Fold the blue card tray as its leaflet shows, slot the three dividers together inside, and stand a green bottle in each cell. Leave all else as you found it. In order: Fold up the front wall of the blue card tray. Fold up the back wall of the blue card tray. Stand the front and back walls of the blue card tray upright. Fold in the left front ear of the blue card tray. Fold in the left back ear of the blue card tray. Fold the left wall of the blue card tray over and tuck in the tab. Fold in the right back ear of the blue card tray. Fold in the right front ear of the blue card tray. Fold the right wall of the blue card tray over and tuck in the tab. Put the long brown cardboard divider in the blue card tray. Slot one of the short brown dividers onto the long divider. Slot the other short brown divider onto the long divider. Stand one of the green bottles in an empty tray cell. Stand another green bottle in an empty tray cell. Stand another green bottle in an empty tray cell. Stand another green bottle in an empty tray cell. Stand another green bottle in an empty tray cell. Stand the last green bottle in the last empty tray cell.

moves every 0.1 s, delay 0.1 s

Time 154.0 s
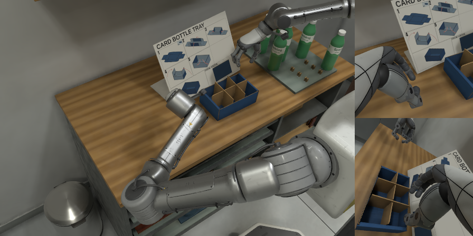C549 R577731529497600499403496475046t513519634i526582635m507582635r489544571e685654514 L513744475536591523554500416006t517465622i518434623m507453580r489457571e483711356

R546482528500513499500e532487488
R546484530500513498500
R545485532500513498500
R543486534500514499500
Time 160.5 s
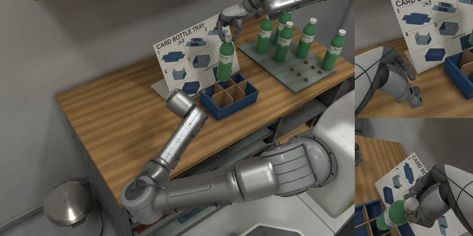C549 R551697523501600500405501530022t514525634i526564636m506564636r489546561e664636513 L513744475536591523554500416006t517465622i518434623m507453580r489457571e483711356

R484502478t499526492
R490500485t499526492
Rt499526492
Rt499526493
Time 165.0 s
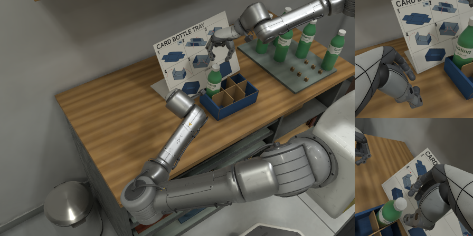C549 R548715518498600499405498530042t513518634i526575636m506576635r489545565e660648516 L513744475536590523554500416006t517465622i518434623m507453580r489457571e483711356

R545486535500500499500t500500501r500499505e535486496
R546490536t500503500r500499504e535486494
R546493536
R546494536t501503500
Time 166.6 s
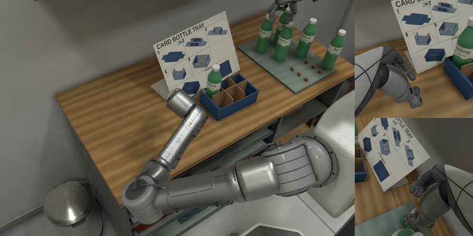C549 R622711580499600500405499530046t513519634i526582636m506582635r489544571e702645507 L513744475536591523554500416006t517465622i518434623m507453580r489457571e483711356

R534510526
R524508519
R513504510
hold
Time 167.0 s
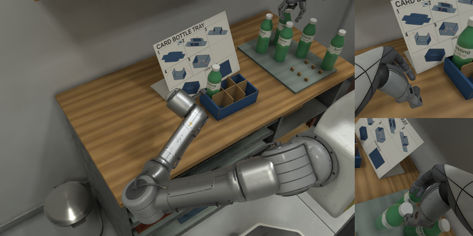C549 R634715590499600499405499530046t513519634i526582636m506582635r489544571e701651509 L513744475536591523554500416006t517465622i518434623m507453580r489457571e483711356

hold
hold
hold
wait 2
R498498498
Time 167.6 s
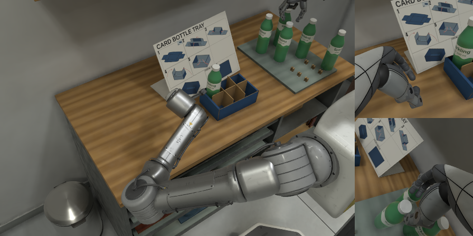C549 R635716591499600500405500530046t513519634i526582636m506582635r489544571e701652509 L513744475536591523554500416006t517465622i518434623m507453580r489457571e483711356

hold
hold
R500499498
hold
R500505498t501503500i499496500m500496500e495500501
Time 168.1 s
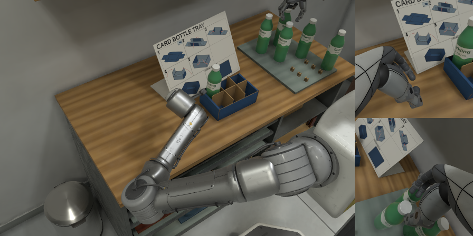C549 R635716590500600500405500530046t513519634i526582636m506582635r489544571e700652509 L513744475536591523554500416006t517465622i518434623m507453580r489457571e483711356

R500515497500501499500t501505500i499494500m500495500
R500518497i500494500m500495500
R501514497t501504500i500494500m500495500
R501506498t501504500i500494500m500495500
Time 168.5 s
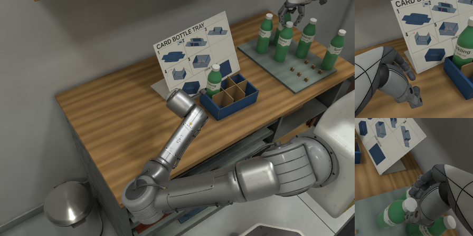C549 R635722590500600500405501531036t514524634i526576636m506577635r489544571e700652509 L513744475536591523554500416006t517465622i518434623m507453580r489457571e483711356

Rt501504500i500494500m500495500
R500499498t501504500i500494500m500495500
Rt500499500i500494500m500495500
Ri500499500m500495500
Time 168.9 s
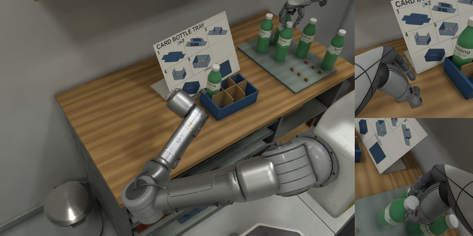C549 R635723590500600500405500531027t515526634i526569636m506571636r489544571e700653509 L513744475536591523554500416006t517465622i518434623m507453580r489457571e483711356

Rm500495500
Rm500494500
Rt501508499i499495499m500498499
Rt502517497i499491498m500495497r500500497
Rt502524493i498488496m500492495
Rt502519495i499490497r500500497
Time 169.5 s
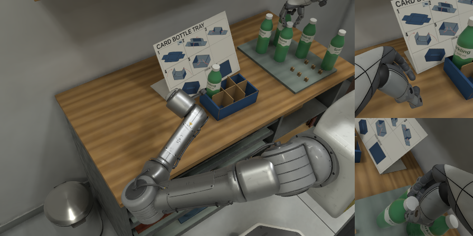C549 R635723590500600500405500531025t515526634i525567636m506567636r489544571e700653510 L513744475536591523554500416006t517465622i518434623m507453580r489457571e483711356

R500494498t501518495r500500497
R499485498t501518496r500500497
R497475495t501519495i498489496r500500497
R494469489t502522494i498488496m499490496r500500497
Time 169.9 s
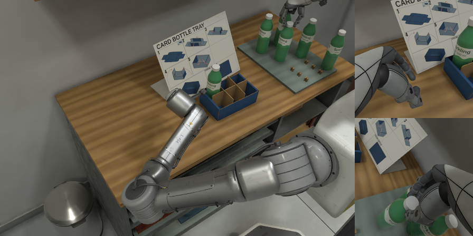C549 R635722590501600499405501531023t515527634i526567636m507567635r489544566e700653509 L513744475536591523554500416006t517465622i518434623m507453580r489457571e483711356

R489468479t502524492i497487495m499489495r500501497
R484470469t502526492i497486495r500501497
R478474461t502526492m500489495e511481491
R475477456t502525492r500501498e510482491
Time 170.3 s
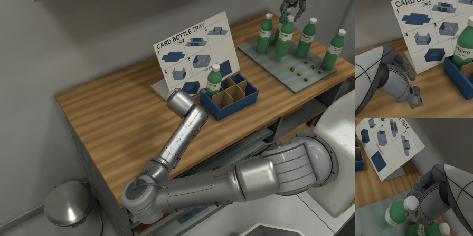C549 R631710583501600500405501531023t515528634i526567636m506566635r489545563e705646506 L513744475536591523554500416006t517465622i518434623m507453580r489457571e483711356

R472479453t502525492e509484491
R472482452t502525492r499501499e506489494
R471484453t502525492r499501499e502490496
R470485452t502525492e499491498
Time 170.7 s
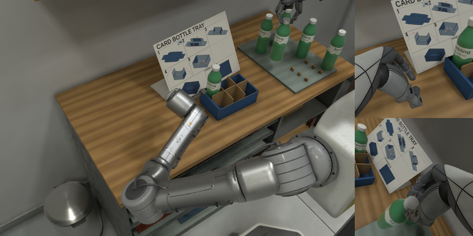C549 R620703565501600500405501531023t515527634i526567636m506566635r489546561e711639502 L513744475536591523554500416006t517465622i518434623m507453580r489457571e483711356

R469485453t502525492e497491499
R469487453t502525492
R468489453t502525492
R467489453t502525492
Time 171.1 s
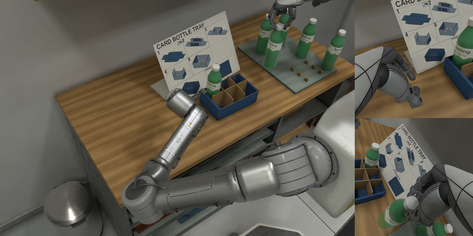C549 R607698546501600500405501531023t515528634i526567636m507566635r488546560e711635500 L513744475536591523554500416006t517465622i518434623m507453580r489457571e483711356

R466491455t502525492
R465492455t502525492
R463494456t502525492e473496512
R462496457t502525492e468496513
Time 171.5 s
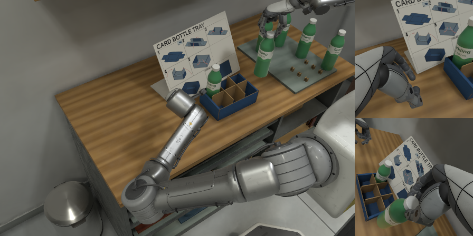C549 R593695527501600500405501531023t515528634i526567636m507566635r488546560e704634504 L513744475536591523554500416006t517465622i518434623m507453580r489457571e483711356

R460498460t502525492
R459501463t501525492
R457504467t501525492
R456508473t501525492
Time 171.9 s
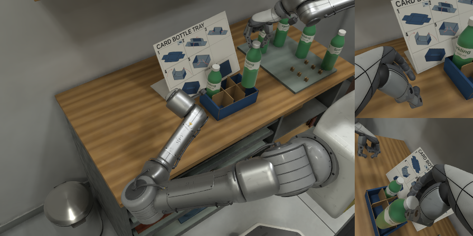C549 R577695511501600500405501531023t515528634i526567636m507566635r488546560e689634509 L513744475536591523554500416006t517465622i518434623m507453580r489457571e483711356

R458509480t501525492e451508510
R462507485t501525492e457507507
R468504490t501525492e464505504
R475502492t501525492e471505502
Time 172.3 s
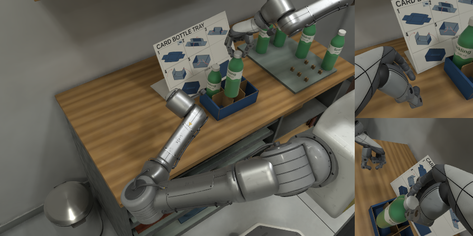C549 R559699502501600500405501531023t515528634i526567636m507566635r488546560e670637513 L513744475536591523554500416006t517465622i518434623m507453580r489457571e483711356

R485500495t501525492e481504501
Rt501525492e491502500
R500497499t501525492
Rt501525492
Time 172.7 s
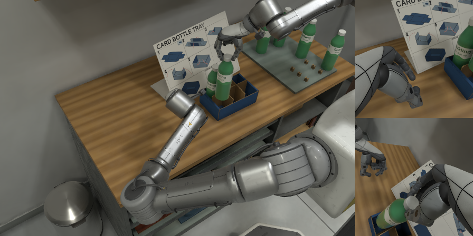C549 R551700500501600500405501531023t515528634i526567636m507566635r488546560e661638514 L513744475536591523554500416006t517465622i518434623m507453580r489457571e483711356

Rt501525492
Rt501525492
R502498500t501525492
R503498500t501525492
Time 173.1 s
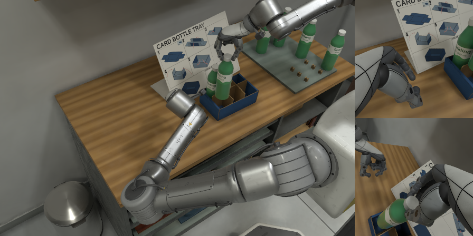C549 R551700500500600500405501531023t515528634i526567636m507566635r488546560e661638514 L513744475536591523554500416006t517465622i518434623m507453580r489457571e483711356

R503498500t501525492
Rt501525492
Rt501525492
Rt501525492
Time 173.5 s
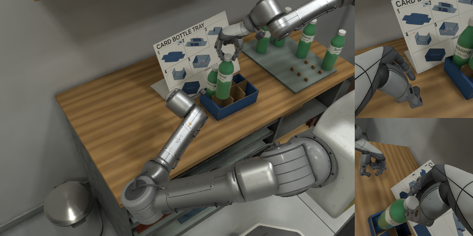C549 R551700500500600500405500531023t515528634i526567636m507566635r488546560e662638514 L513744475536591523554500416006t517465622i518434623m507453580r489457571e483711356

Rt501525492
R503498497t501525492
R504498495t501525492
R504502496501499501500t501525492
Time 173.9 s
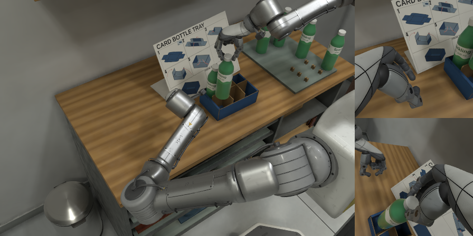C549 R551700500500600500405501531023t515528634i526567636m507566635r488546560e662638514 L513744475536591523554500416006t517465622i518434623m507453580r489457571e483711356

R502506498t501525492
R501510499500500500500t501525492
R501512499t501525492
R502515500t501525492
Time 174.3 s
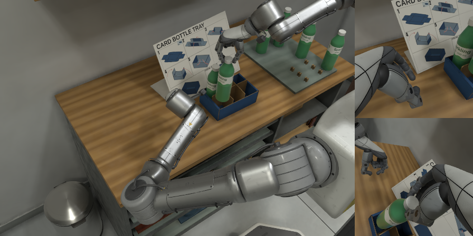C549 R552703499500600500405500530023t515528634i526567636m507566635r488546560e662641514 L513744475536591523554500416006t517465622i518434623m507453580r489457571e483711356

R502519501499500501500t501525492
R502524502t500525492
R503527502498500501500t500525492e500520503
R503528501t500525492e497520502
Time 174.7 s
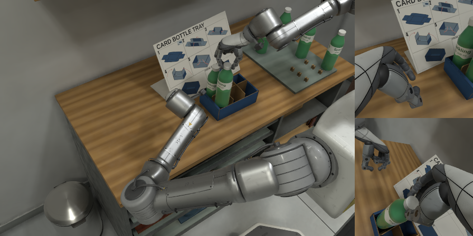C549 R552711500500600499405500531023t515528634i526567636m507566635r488546560e662647516 L513744475536591523554500416006t517465622i518434623m507453580r489457571e483711356

R502526500t500525492m500490496e497520502
R501520499t500525492e496517501
R501513499t500525492e498512501
R501507499t500525492m499489495e497507500
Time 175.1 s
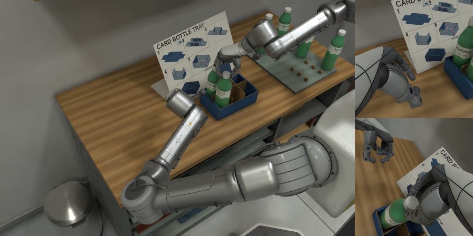C549 R552724500499600498405500530023t515528634i526567636m507567635r488546560e662655517 L513744475536591523554500416006t517465622i518434623m507453580r489457571e483711356

R501503499t500525492e497502500
R502501499t500525492e499503500
Rt500525493e499502500
Rt500525493
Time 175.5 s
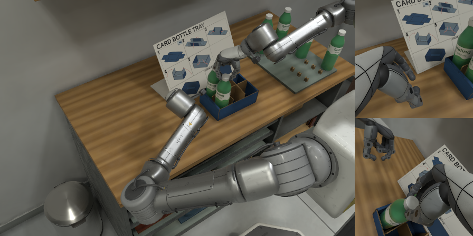C549 R552726500499600498405500530023t515528634i526567636m506566635r488546560e662657517 L513744475536591523554500416006t517465622i518433623m507453580r489457571e483711356

Rt500525492
R501501499t500519495i498489497m500492497
R501500499t500506499i499496499m500497499
R501498499t500499500i500501500m500501500
hold
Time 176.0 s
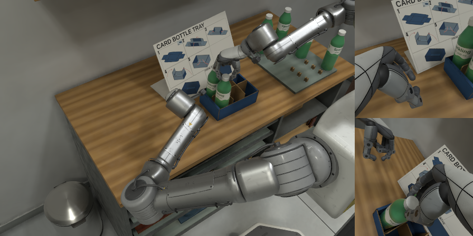C549 R552726500499600498405500530024t515527634i526568636m506567635r488546560e662657517 L513744475536591523554500416006t517465622i518434623m507453580r489457571e483711356

R501495500i500501500m500501500
R502488500t500499500
R503480501t500497500i500503500m500503500
R508475510500501500500t499494499i500509499m500508499r500499503
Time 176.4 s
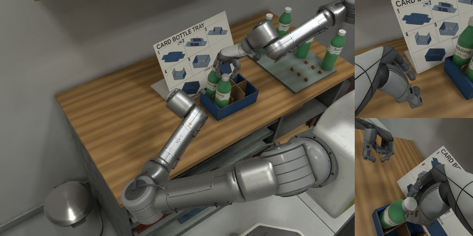C549 R552723501499600498405500530028t514525634i526570636m506568635r488546560e662656517 L513744475536591523554500416006t517465622i518434623m507453580r489457571e483711356

R514473522500502500500t499493500i500512499m500511500r500499505
R522480536500503500500t499494500i500510500m500511500r500499507e523478496
R528487545500503500500t500498500r501499506e529484496
R531493550500503500500t500501500r501499505e528491496
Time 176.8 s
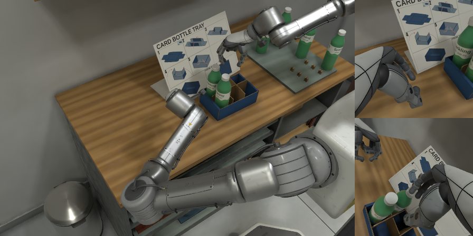C549 R559714512499600498406500533047t513518634i526582635m506580635r489545566e669648516 L513744475536591523554500416006t517465622i518434623m507453580r489457571e483711356

R531496550501504499500r501499504e525495496
R531498551501504499500r500499503e522494495
R530498550501504500500
R529498550501504500500
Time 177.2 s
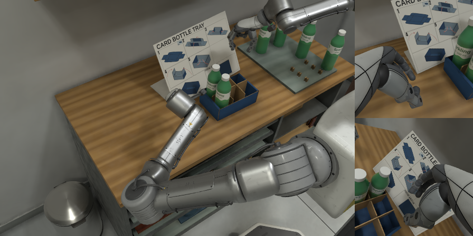C549 R570713530499600498407500537047t513519634i526582636m506582635r490544571e681644514 L513744475536591523554500416006t517465622i518434623m507453580r489457571e483711356

R530500549501504500500
R530501550500504500500
R530501550501503499500
R530501550501504499500e499502501
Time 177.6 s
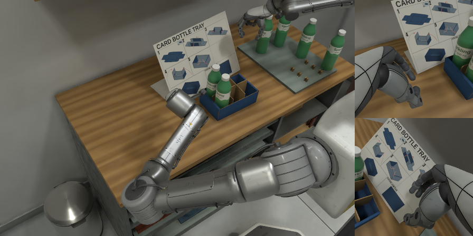C549 R582713552499600499409500542047t513519634i526582636m506582635r489543571e687644512 L513744475536591523554500416006t517465622i518434623m507453580r489457571e483711356

R530501549501504500500e497503502
R530501549501504500500
R530501549501504499500
R530502549501504499500
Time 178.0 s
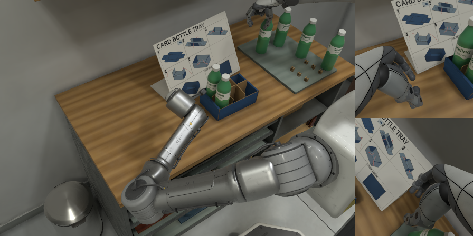C549 R596714576499600499412500547047t513519634i526582636m506582635r489543571e688646512 L513744475536591523554500416006t517465622i518434623m507453580r489457571e483711356

R529501550501503500500
R528501549502503500500
R527501546502504499500
R523501537
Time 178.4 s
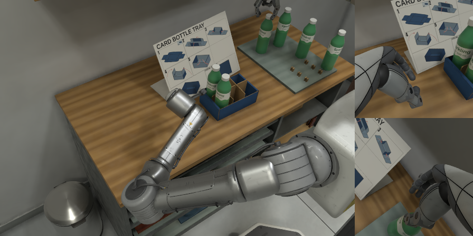C549 R608715597499600500414500551047t513519634i526582636m506582635r489543571e683652515 L513744475536591523554500416006t517465622i518434623m507453580r489457571e483711356

R517499528501502499500
R510499514
R503498503
R500498498501501500500
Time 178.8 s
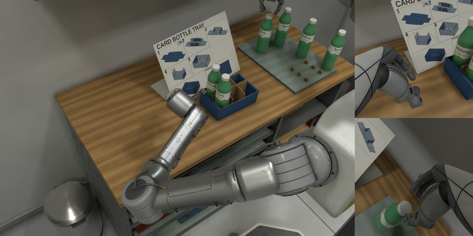C549 R614716608500600500415500553047t513519634i526582636m506582635r489543571e673657516 L513744475536591523554500416006t517465622i518434623m507453580r489457571e483711356

Re493497500
hold
hold
hold
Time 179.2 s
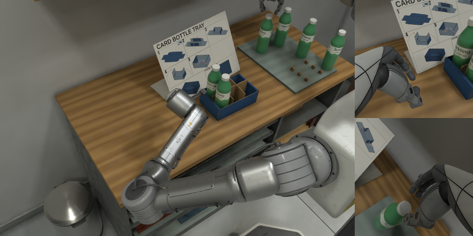C549 R614716608500600500416500554047t513519634i526582636m506582635r489543571e673656516 L513744475536591523554500416006t517465622i518434623m507453580r489457571e483711356

hold
R501498498
R501504497t501503500i500496500m501497500
R501514495t501505500i500494500m501495500
R501519494500500499500i500494500
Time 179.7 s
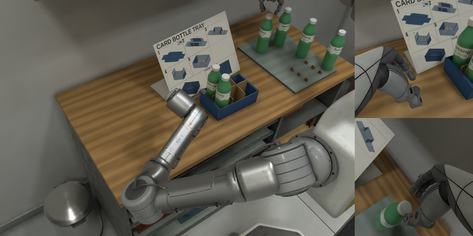C549 R614717607500600500416500554044t514521634i526580636m507581635r489543571e673656516 L513744475536591523554500416006t517465622i518434623m507453580r489457571e483711356

R502514496t501504500i500494500m500495500
R500506497t501504500i500494500m500495500
R500501498i500494500m500495500
Rt500499500i500494500m500495500
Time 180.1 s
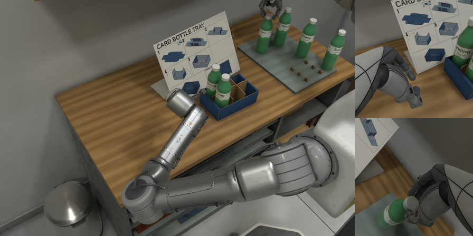C549 R614723607500600500416500554033t514525634i526573636m507575635r489543571e674659516 L513744475536591523554500416006t517465622i518434623m507453580r489457571e483711356

Ri500494500m500495500
Ri500493500m500495500
Ri499498499m500495500
Rm500495500
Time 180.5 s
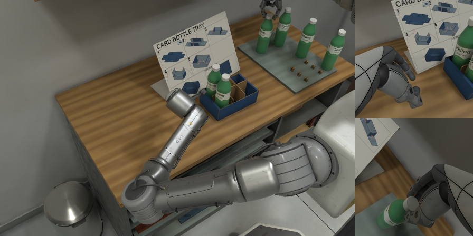C549 R614723607500600500416500554027t514523634i526566636m507568635r489543571e673659516 L513744475536591523554500416006t517465622i518434623m507453580r489457571e483711356

Rm500495500
Rt501505499i500497499m500498499
Rt501516497i499492498m499495497r500500498
Rt502524494i499488497m499491495r500500497
Rt502523494r500500497
